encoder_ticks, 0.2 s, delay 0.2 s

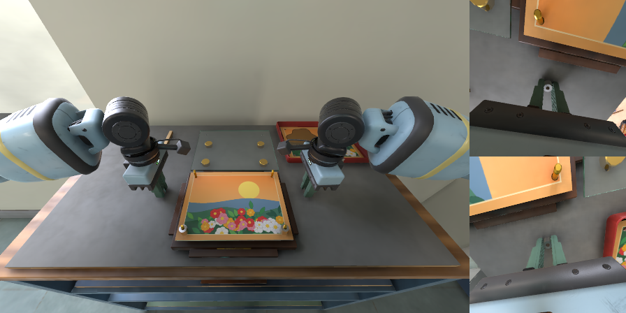R joints 119 44 -85 112 88 -94 -24, 482 -194 26, 0 -2 -100, 100 1 0, 15. L joints 116 44 -82 111 88 -96 -24, 481 196 27, -1 1 -100, -100 1 1, 15. Torso joints 337. Base. Head 0 44. Camera 219 0 402, 72 0 -69, 0 -100 0
3397,2549,1079,3317,3052,977,1781,15,3370,2551,1114,3315,3048,955,1775,15,337,0,0,2048,2047,2549

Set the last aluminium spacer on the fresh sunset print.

3423,2543,1101,3312,3084,946,1784,10,3397,2544,1135,3308,3078,925,1779,10,338,0,0,2048,2046,2549
